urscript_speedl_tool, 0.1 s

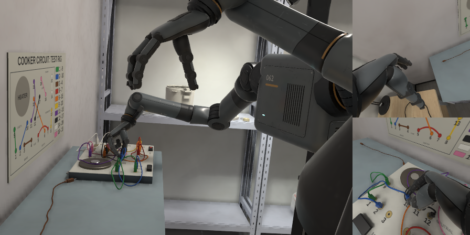R -190 402 1368, 29 87 -40, -93 15 -34, 0, tips 14 37 123, 24 56 124, 6 45 63, -14 43 56. L -19 51 665, 0 100 0, 93 0 36, 96, tips 17 13 122, 29 -106 123, 6 -107 125, -18 -107 121. Base. Camera 468, 1 17 99, 100 -8 0

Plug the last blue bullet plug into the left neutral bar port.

speedl(in_tool([-0.018, 0.006, -0.006, 0.01, -0.02, 0.01]), a=5) # right
rq_move(255) # right
set_thumb([0.000, 0.000, 0.000]) # right
set_index([0.000, 0.000, 0.000]) # right
set_middle([0.000, 0.000, 0.000]) # right
set_ring([0.000, 0.000, 0.000]) # right
speedl(in_tool([0.000, 0.000, 0.000, 0.00, 0.00, 0.00]), a=5) # left
rq_move(0) # left
set_thumb([0.000, 0.000, 0.000]) # left
set_index([0.000, 0.000, 0.000]) # left
set_middle([0.000, 0.000, 0.000]) # left
set_ring([0.000, 0.000, 0.000]) # left
set_base([0.000, 0.000, 0.00])
